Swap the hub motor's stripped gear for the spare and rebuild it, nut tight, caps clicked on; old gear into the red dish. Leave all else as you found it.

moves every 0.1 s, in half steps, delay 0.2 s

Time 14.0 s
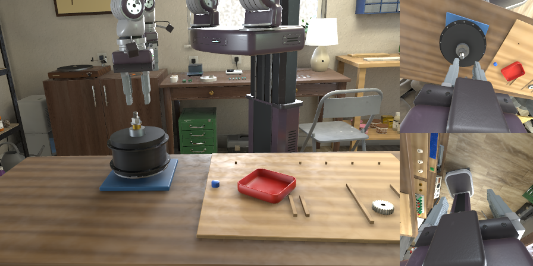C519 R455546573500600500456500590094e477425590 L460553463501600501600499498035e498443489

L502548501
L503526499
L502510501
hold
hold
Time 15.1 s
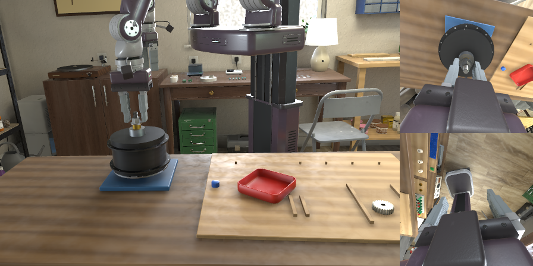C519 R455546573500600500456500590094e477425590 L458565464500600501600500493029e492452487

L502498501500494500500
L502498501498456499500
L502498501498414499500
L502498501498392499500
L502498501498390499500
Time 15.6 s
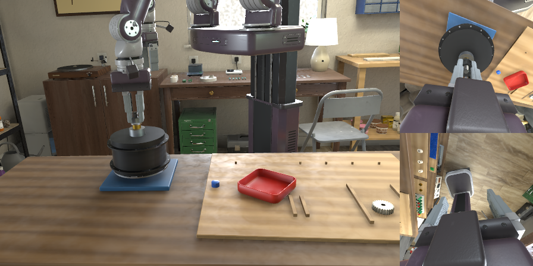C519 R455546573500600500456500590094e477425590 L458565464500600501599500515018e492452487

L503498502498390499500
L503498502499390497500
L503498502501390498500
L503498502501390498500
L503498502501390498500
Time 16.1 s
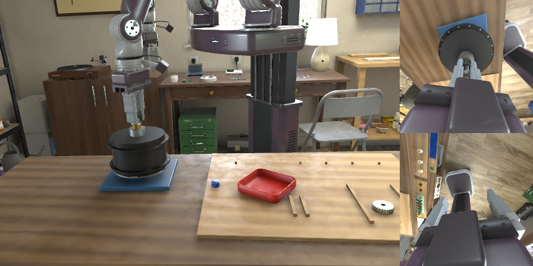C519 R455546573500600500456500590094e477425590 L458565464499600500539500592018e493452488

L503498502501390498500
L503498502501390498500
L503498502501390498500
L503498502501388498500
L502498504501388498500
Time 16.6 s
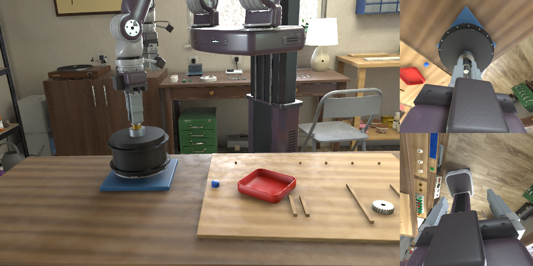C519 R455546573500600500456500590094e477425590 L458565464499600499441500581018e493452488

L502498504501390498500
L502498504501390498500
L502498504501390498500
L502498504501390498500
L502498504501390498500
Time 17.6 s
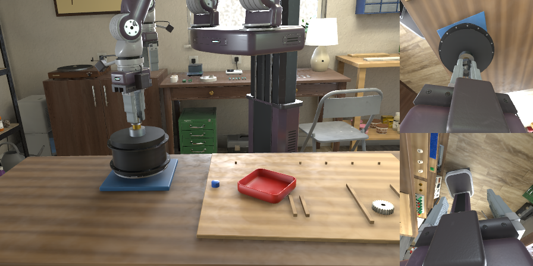C519 R455546573500600500456500590094e477425590 L458565464500600500455500411018e493452488

hold
hold
L502498501500500500500
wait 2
L502498501500546500500
L502498501500594500500
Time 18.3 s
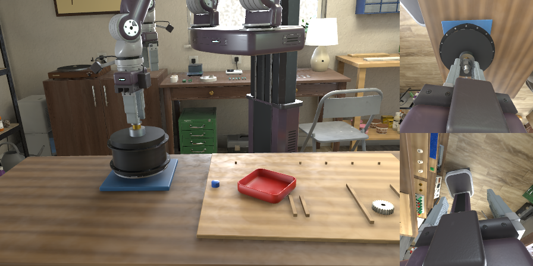C519 R455546573500600500456500590094e477425590 L458565464501600500473500404030e493452488

L502498501499612502500
L500498500499612502500
L502498501500612500500
L502498501502614501500
L502498501502614501500
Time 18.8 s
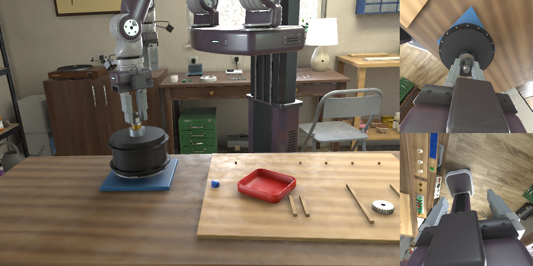C519 R455546573500600500456500590094e477425590 L458565464500600499415500448030e493452488

L502498501500612500500
L501498503500612500500
L501498503500614500500
L502498501500614500500
L502498501500612500500
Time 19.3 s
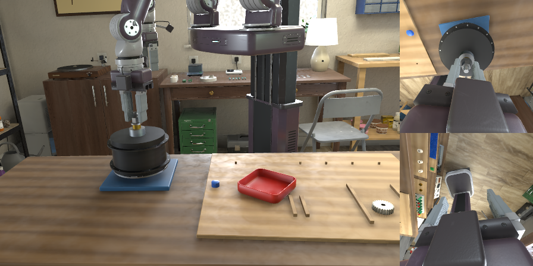C519 R455546573500600500456500590094e477425590 L458565464500600500412500548030e493452488

L502498501500612500500
L502498501502612501500
L502498501502612501500
L502498501499614502500
L502498501499614502500
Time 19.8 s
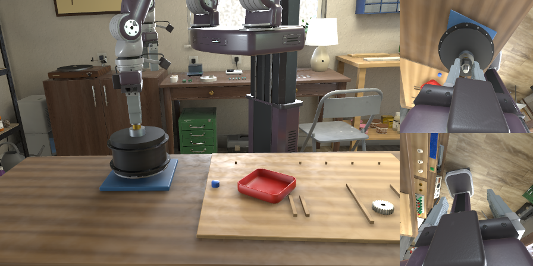C519 R455546573500600500456500590094e477425590 L458565464500600500498500600030e493452488

L501498503500612500500
L502498501500612500500
L502498501500606500500
L502498501500566500500
L501498503499524502500
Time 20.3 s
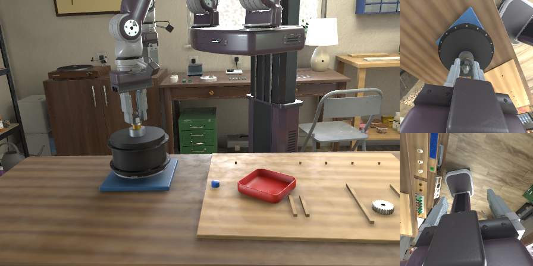C519 R455546573500600500456500590094e477425590 L458565464500600501586500552030e493452488

hold
L503498502500500500470
hold
hold
hold
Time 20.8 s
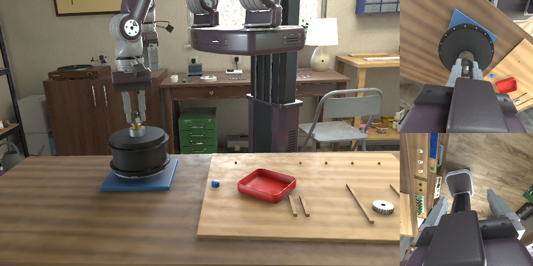C519 R455546573500600500456500590094e477425590 L458565464500600500597500524019e493452488

L502498501500492500500
L502498501500452500500
L502498501500410500500
L502498501500392500500
L503498502500388500500
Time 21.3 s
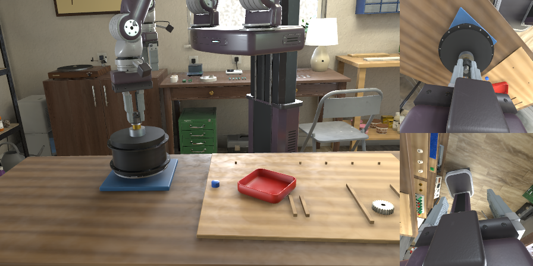C519 R455546573500600500456500590094e477425590 L458565464500600500589500546018e493452488

L503498502500388500500
L503498502500388500500
L503498502501388498500
L503498502501386498500
L503498502501386498500
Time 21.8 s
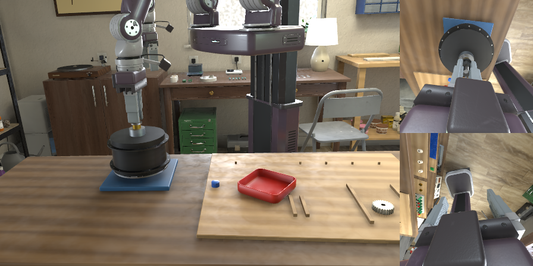C519 R455546573500600500456500590094e477425590 L458565464499600500505500600018e493452488

L505498503501388498500
L505498503501388498500
L504498505501386498500
L504498505501386498500
L504498505501388498500
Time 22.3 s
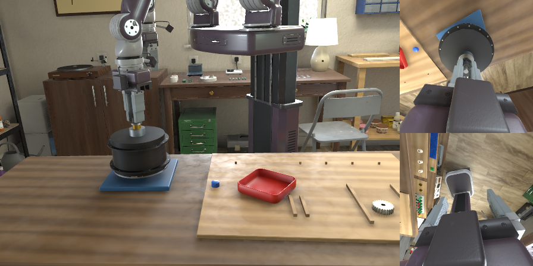C519 R455546573500600500456500590094e477425590 L458565463499600499416500555018e493452488

L502498504501388498500
L502498504501386498500
L502498504498386499500
L502498504499388497500
L502498504501388498500
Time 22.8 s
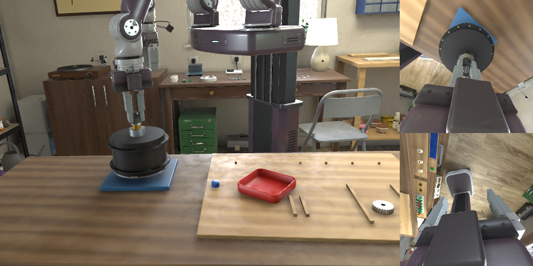C519 R456546573500600500456500590094e477425590 L458565463500600500411500454018e493452488

L502498504500394500512
L502498504500434500500
L501498503500476500500
hold
hold
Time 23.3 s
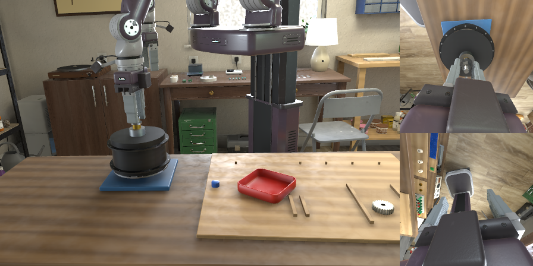C519 R455546573500600500456500590094e477425590 L458565464500600500472500404030e493452488

hold
L502498501500546500500
L502498501500594500500
L501498503500612500500
L502498501500612500500
L502498501502612501500
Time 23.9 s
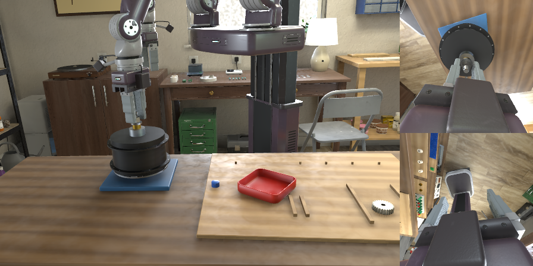C519 R455546573500600500456500590094e477425590 L458565464501600500443500418030e493452488

L502498501502614501500
L502498501500614500500
L502498501500612500500
L502498501500612500500
L502498501500612500500
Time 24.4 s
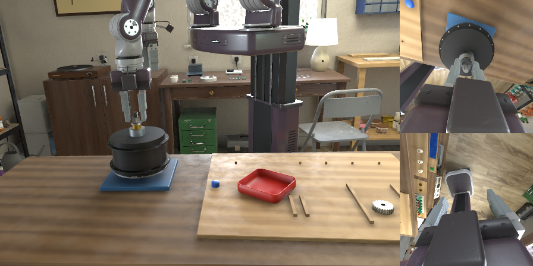C519 R455546573500600500456500590094e477425590 L458565464500600499400500509030e493452488

L502498504502614501500
L502498504502614501500
L502498501500612500500
L502498501500612500500
L502498501500612500500
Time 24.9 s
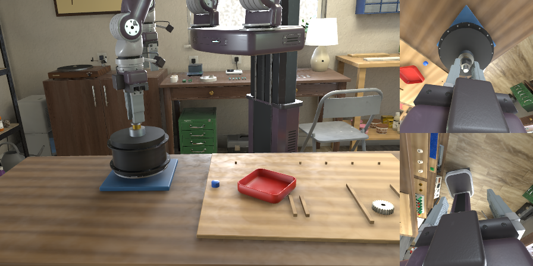C519 R455546573500600500456500590094e477425590 L458564464499600500458500591030e493452488

L502498501499612502500
L502498501499612502500
L502498501500612500500
L502498501500614500500
L502498501502606501500
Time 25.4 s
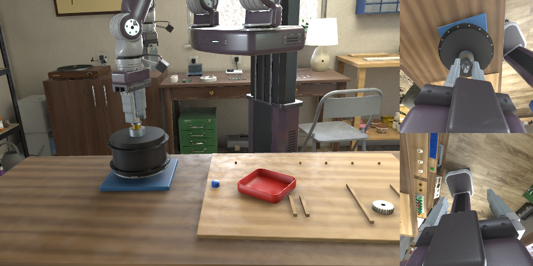C519 R455546573500600500456500590094e477425590 L458564464499600500557500582030e493452488

L502498501502566501500
L502498501500524500500
hold
L501498503499500502470
hold
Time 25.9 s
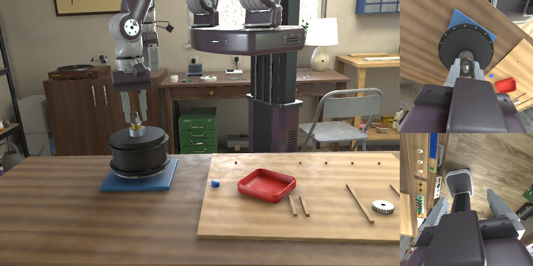C519 R455546573500600500456500590094e477425590 L458564464500600501597500524030e493452488

hold
hold
L503498502500492500500
L503498502500452500500
L503498502500410500500
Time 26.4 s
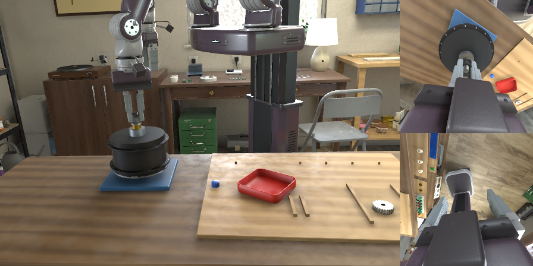C519 R455546573500600500456500590094e477425590 L458564464499600501597500525018e493452488

L503498502501392498500
L503498502501388498500
L503498502499388497500
L503498502499388497500
L503498502501388498500
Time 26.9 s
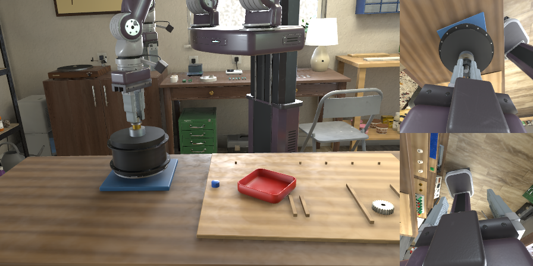C519 R455546573500600500456500590094e477425590 L458564464499600500545500589018e494452488

L503498502501386498500
L503498502501386498500
L503498502501388498500
L503498502500388500500
L502498504500386500500
